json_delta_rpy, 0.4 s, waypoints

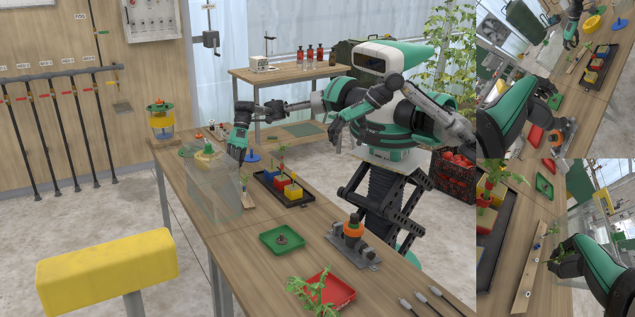R 619 -258 106, 18 -17 -97, 65 76 -1, 19, tips 22 42 123, 21 59 126, 4 93 125, -12 93 121, -27 95 107. L 496 141 279, 7 -1 -100, -64 76 -5, 58, tips 15 -10 125, 21 -83 126, 4 -83 126, -12 -84 122, -28 -85 109. Base. Camera 1436 803 743, -56 -72 -42, -78 63 -5

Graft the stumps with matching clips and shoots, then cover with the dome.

{"right": {"position": {"x": -27.2, "y": 10.6, "z": 62.5}, "rotation": {"roll": 0.4, "pitch": 0.2, "yaw": -0.2}, "grip": 0.04, "thumb": {"thumb_x": 0.3, "thumb_y": 5.3, "thumb_z": -1.7}, "index": {"index_x": -0.7, "index_y": -5.7, "index_z": -2.2}, "middle": {"middle_x": 0.1, "middle_y": 0.0, "middle_z": -0.1}, "ring": {"ring_x": 0.0, "ring_y": 0.2, "ring_z": 0.0}, "little": {"little_x": 0.1, "little_y": 0.2, "little_z": 0.1}}, "left": {"position": {"x": 0.0, "y": -0.4, "z": 0.2}, "rotation": {"roll": 0.1, "pitch": 0.3, "yaw": -0.4}, "thumb": {"thumb_x": -0.3, "thumb_y": 0.3, "thumb_z": 0.2}, "index": {"index_x": 0.0, "index_y": -0.2, "index_z": 0.0}, "middle": {"middle_x": 0.0, "middle_y": -0.2, "middle_z": 0.0}, "ring": {"ring_x": 0.0, "ring_y": -0.2, "ring_z": 0.0}, "little": {"little_x": 0.0, "little_y": -0.6, "little_z": -0.1}}, "base": {"forward": 0.2, "left": 0.6, "turn_left": 0.0}}
